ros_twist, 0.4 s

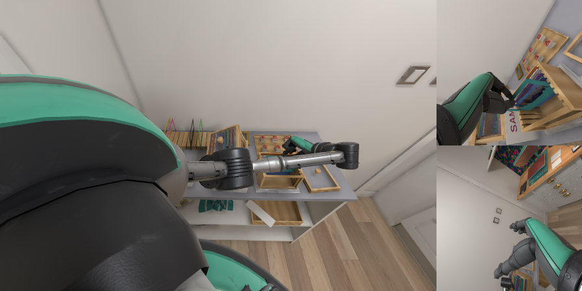R 417 -383 556, 52 86 3, 82 -48 -32, 96, tips 15 -12 123, 21 106 124, 4 106 125, -13 107 122, -28 104 102. L 538 162 172, -28 45 -85, -68 -71 -15, 0, tips 15 -41 124, 16 -54 126, 7 -44 66, -10 -42 59, -21 -39 54. Base. Head 45 46. Camera 57 57 669, 49 49 -72, 71 -71 0

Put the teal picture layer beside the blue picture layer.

right_twist: {linear: {x: 0.000, y: 0.000, z: 0.000}, angular: {x: 0.00, y: 0.00, z: 0.00}}
right_gripper: {position: 0.096}
right_thumb: {thumb_x: 0.000, thumb_y: 0.000, thumb_z: 0.000}
right_index: {index_x: 0.000, index_y: 0.000, index_z: 0.000}
right_middle: {middle_x: 0.000, middle_y: 0.000, middle_z: 0.000}
right_ring: {ring_x: 0.000, ring_y: 0.000, ring_z: 0.000}
right_little: {little_x: 0.000, little_y: 0.000, little_z: 0.000}
left_twist: {linear: {x: -0.001, y: 0.000, z: -0.089}, angular: {x: 0.00, y: 0.00, z: 0.00}}
left_gripper: {position: 0.000}
left_thumb: {thumb_x: 0.000, thumb_y: 0.000, thumb_z: 0.000}
left_index: {index_x: 0.000, index_y: 0.000, index_z: 0.000}
left_middle: {middle_x: 0.000, middle_y: 0.000, middle_z: 0.000}
left_ring: {ring_x: 0.000, ring_y: 0.000, ring_z: 0.000}
left_little: {little_x: 0.000, little_y: 0.000, little_z: 0.000}
cmd_vel: {linear: {x: 0.000, y: 0.000}, angular: {z: 0.000}}
head: {pan: 0.00, tilt: 0.00}
